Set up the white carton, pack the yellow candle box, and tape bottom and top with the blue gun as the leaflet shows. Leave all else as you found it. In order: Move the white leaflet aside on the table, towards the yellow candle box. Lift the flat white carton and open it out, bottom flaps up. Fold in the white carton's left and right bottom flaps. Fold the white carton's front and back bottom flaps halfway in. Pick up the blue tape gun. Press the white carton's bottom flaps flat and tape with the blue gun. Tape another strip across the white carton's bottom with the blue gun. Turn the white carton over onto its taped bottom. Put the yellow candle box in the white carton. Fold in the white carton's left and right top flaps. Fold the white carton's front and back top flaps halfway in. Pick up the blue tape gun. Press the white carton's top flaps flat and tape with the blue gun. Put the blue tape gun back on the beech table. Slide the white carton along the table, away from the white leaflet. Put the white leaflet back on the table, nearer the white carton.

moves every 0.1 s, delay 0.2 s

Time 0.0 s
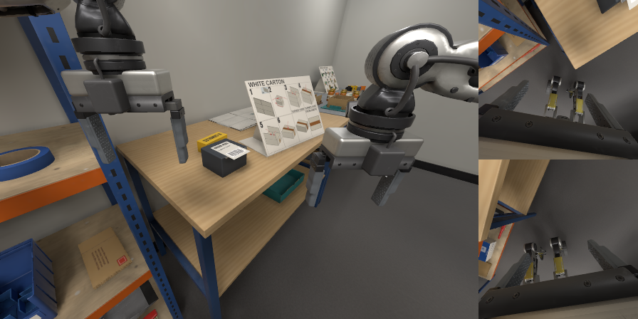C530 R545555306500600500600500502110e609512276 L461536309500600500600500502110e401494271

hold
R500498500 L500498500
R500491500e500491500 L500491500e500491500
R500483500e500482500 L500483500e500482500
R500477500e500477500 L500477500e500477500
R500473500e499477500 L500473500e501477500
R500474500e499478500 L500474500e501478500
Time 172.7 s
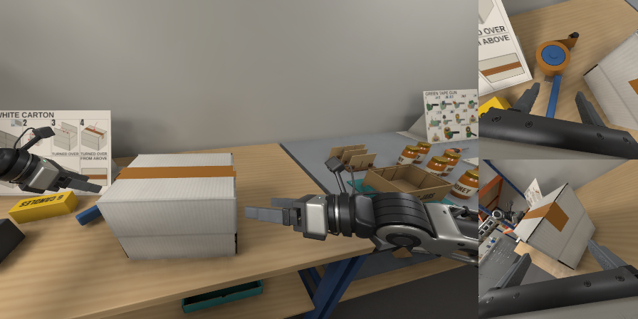C530 R510568316416533543554547570110e622549262 L395574344534576555585500448069e371532242

L515471481497500485509
L520472477496500481500
L524471472495500478510
L526468468495501477500
L525467467494502478509
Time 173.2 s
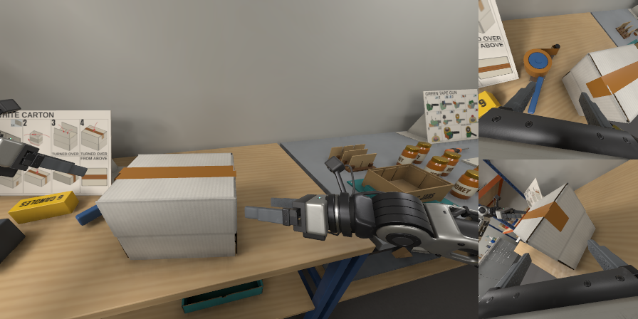C530 R510568316416533543554547570110e622549262 L401557335550570552583479448085e371533236

L522468469494503480500
L519471472495503483506
L516474474496503485500
L512493480499503490500
L506524490505501496500e502516480
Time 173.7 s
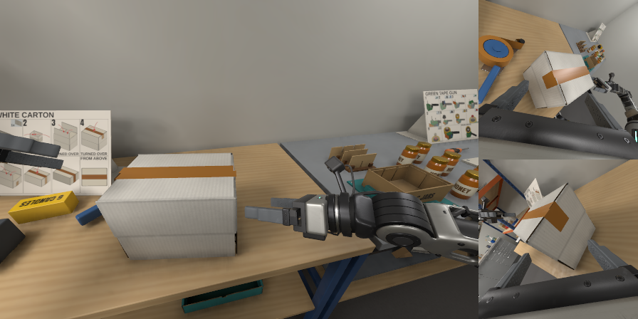C530 R510568316416533543554547570110e622549262 L414540318575550544567445450110e370537226

L503546496510500499500e504521477
L502551498512500500500
L503551497512500501500
L502553497511500501500
L502539498509500501500
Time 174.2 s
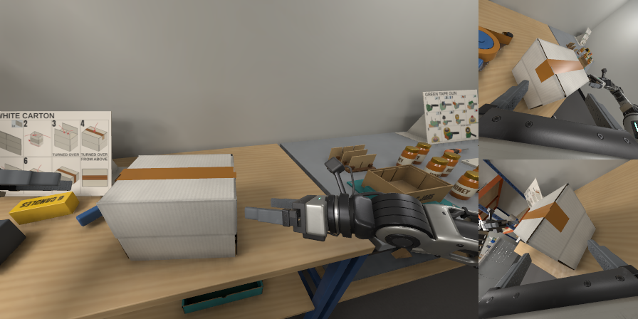C530 R510569316416533543554547570110e622549262 L418556312579537548561446441110e372548214

R500500500 L500519499
hold
L500500500500500500500
hold
hold
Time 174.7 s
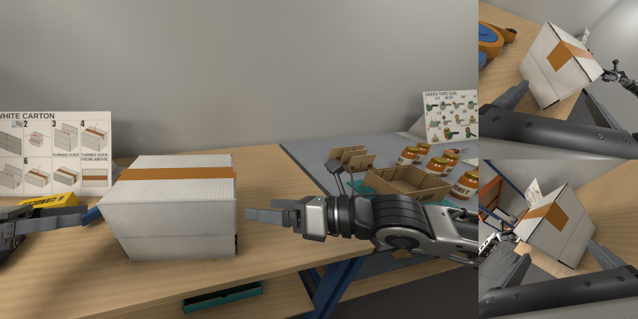C530 R510569316416533543554547570110e622549262 L418570312579533552561453436110e373549211

hold
hold
L500499499
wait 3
R486500498 L512500501500501500500
R473500496500501500500 L525500502500502500500
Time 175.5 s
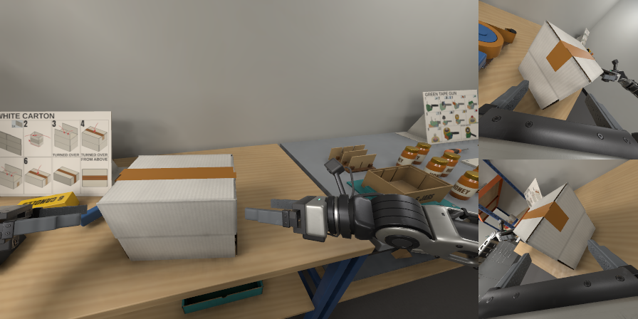C530 R510569316416533543554547570110e622549262 L418569311579533551561453436110e373550211

R466500497 L533500502
R467500498 L533500501
R471500499 L529500500
R477500500 L523500500
R484500499 L516500500
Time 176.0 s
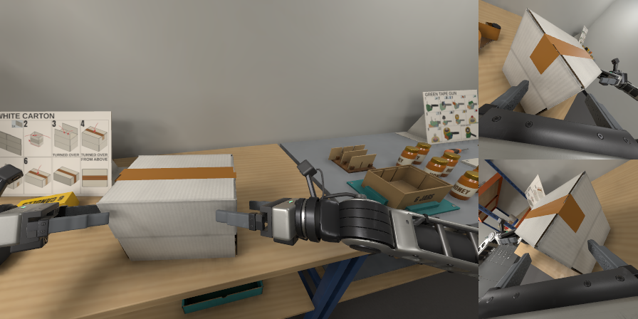C530 R495569315416533543555547569110e612560272 L432569312580533550560453435110e372547214

R490500499e491504509 L510500500
R492500500e493502508 L508499500
R493499500e494503506 L507498500
R494495498e495500504 L507496499
R494491497e497497505 L507492498
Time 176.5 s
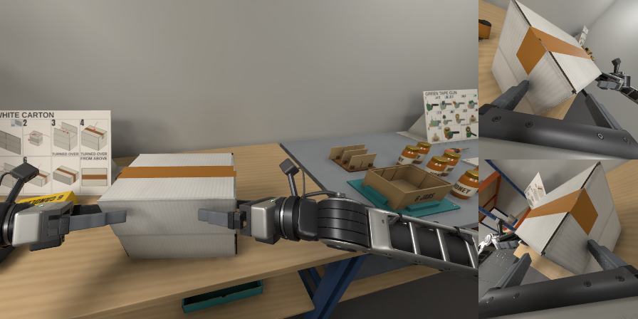C530 R489569315417534545556546568110e604564279 L439568313579533552561453436110e371545217

R494486498497498502500e497491508 L506487499497502499500
R495482499494498502500 L506484500494503499500
R495481501491497502500 L506482501491503498500
R495481503489497502500 L506482502488503498500
R495480504486498502500 L506481504485503498500
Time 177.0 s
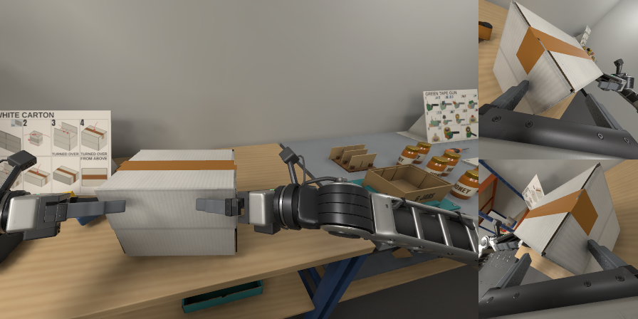C530 R489563316418538544558550564110e604560282 L439563314578537550562450440110e371544218

R496480504484498502500 L506481505484503498500
R496480504483497502500 L507481506483503498500
R496481505482497503500 L506482506482503498500
R495482506482498503500 L506483507481503497500
R495484507482499502500 L506485507481502497500
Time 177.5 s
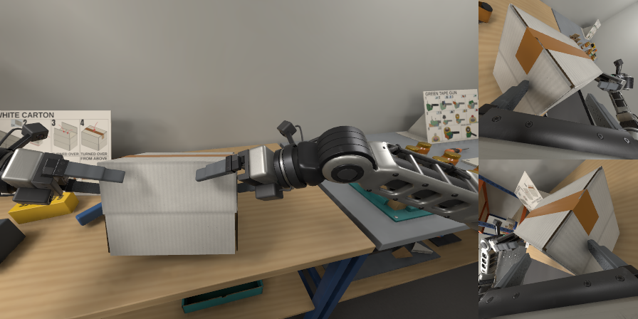C530 R489553319419550530558567545110e601548288 L439552317579550536561433459110e370535231

R495487507482498502500 L507488507482502497500
R496489507482498503500 L507490508482502497500
R496491507481499504500 L506492508481502497500e509480528
R495494507483499504500e489499507 L506494508482502497500
R495496504489499503500e494500504 L506496504489502497500
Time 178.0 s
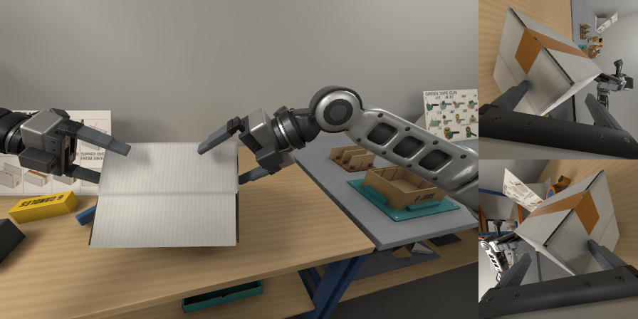C530 R490547323420558513560577522110e596544292 L440547322580557519560422482110e372528242

Re497500502
hold
hold
hold
R495500503493499504500 L506500503492501497500
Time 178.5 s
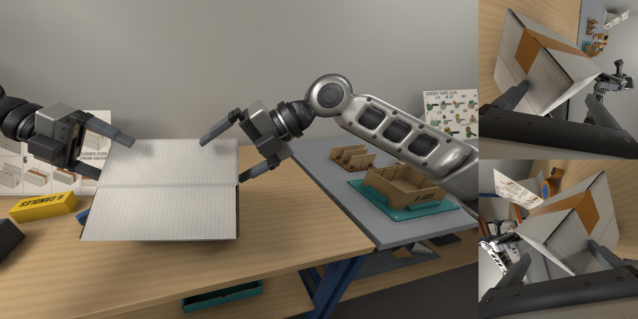C530 R490546325420560505560579512110e594542294 L440546323580559511560420492110e374523249

R495501506485499504500 L506501507484501497500
R495503509481500503500 L506504510481501497500e512499529
R495505509480500503500 L506505509481501496500e512506529
R495508509480500504500 L506508509481501496500e512512527
R496511509481501504500 L506511509481500496500e513514528
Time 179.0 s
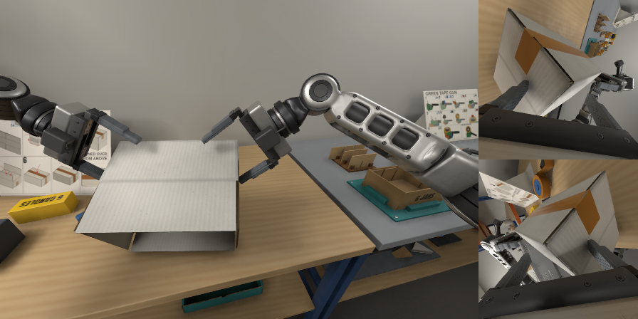C530 R490548328420560492560579494110e590543296 L440548327580560497560420510110e378521257

R496515508481501503500 L507516509481500497500e514516526
R495520508481501503500 L506519509481500497500e516518527
R495521508482501503500 L506520508482500496500e516520525
R496521507485501503500 L506520507485500496500e515519521
R495517505489501503500 L506517505488499497500e511519514
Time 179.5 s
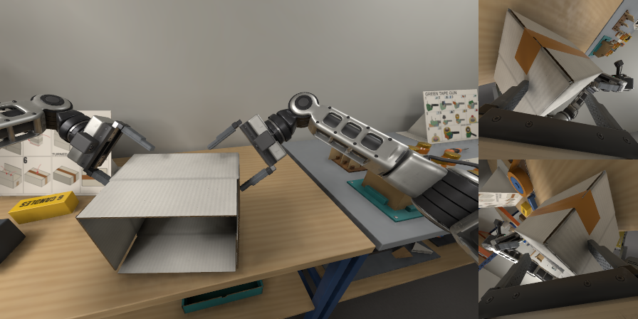C530 R490557333421554472561572466110e583547298 L440557332581554477559428537110e385528272

R495513503492502503500 L506513504492499497500e508517510
R496507501 L504508502496499497500e503511505
R498504501498502503500 L502505501
R506500500 L495501500
R512499500501501503500 L488500499501499498500
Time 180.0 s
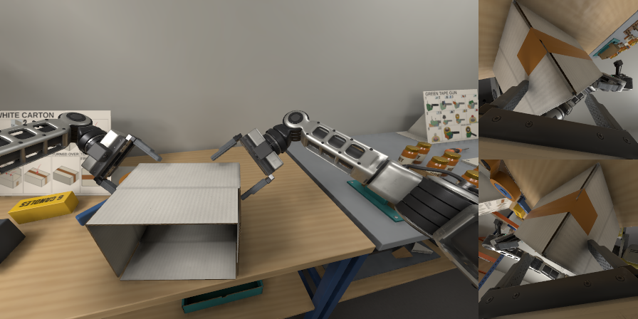C530 R491564335421549464561566455110e578551299 L440564334581549468558434548110e391536279

R511496498508501502500 L488496497508499499500
R505492495515501501500 L494492494514500499500
R502490493518500500500 L498490493518500500500
R502491494518500500500 L499491494518500500500
R502491494518500501500 L498491494518500500500
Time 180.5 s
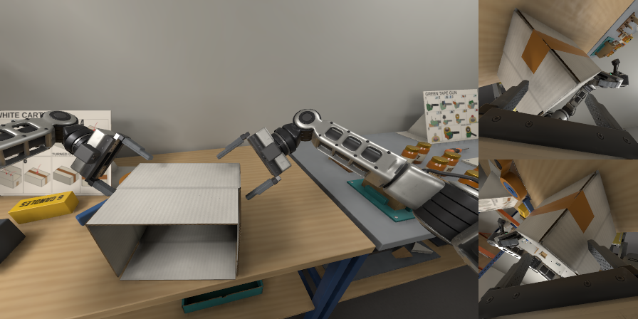C530 R494562333419552474559574467110e586552296 L437562332582552478557426536110e385535272

R501490494518500501500 L498490493518500500500
R501490493517500500500 L499489493518500500500
R501490493517500500500 L499490493517500500500
R501491494518500500500e515493492 L499490494517500500500
R501490494518500500500 L499491494518500500500
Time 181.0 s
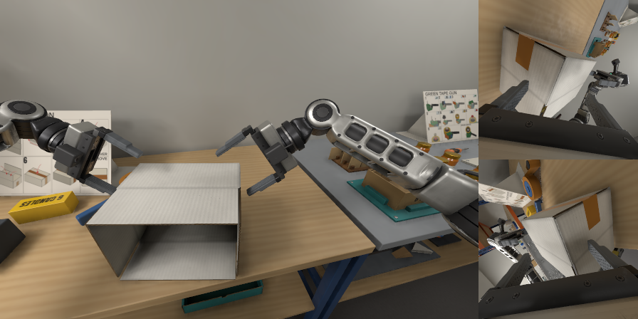C530 R495557330418557491558581491110e592550293 L436557328582557495557419512110e379535262

R501490493517500500500 L499490493518500500500
R501491493517500500500 L499491493518500500500
R501497495518500500500 L500497494518500500500
R500504495518500501500 L501504495517500500500
R498508495517500501500 L501507495517500500500
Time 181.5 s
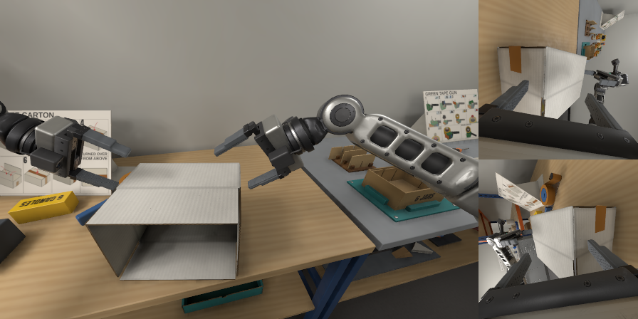C530 R496552326418556510557580518110e599547289 L436552325581556515558420484110e373535250

R498508495517500500500 L501507495518500500500
R498507495518500500500 L501507495518500500500
R499507495518500500500 L502507495517500500500
R499507494518500500500 L502507494517500500500
R499506494518500500500 L501507494518500501500
